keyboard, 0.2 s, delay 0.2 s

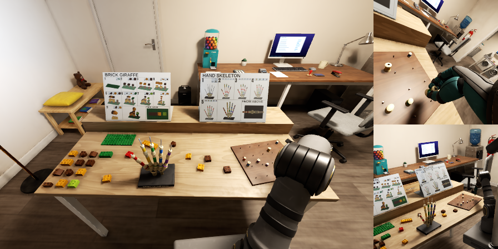R 538 567 454, -7 99 12, 83 -1 56, 4, tips 13 31 104, 20 47 105, 5 48 106. Base. Camera 1415, 0 62 79, 100 0 0

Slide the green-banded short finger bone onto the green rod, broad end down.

> a45 r15 s3 q2 x4
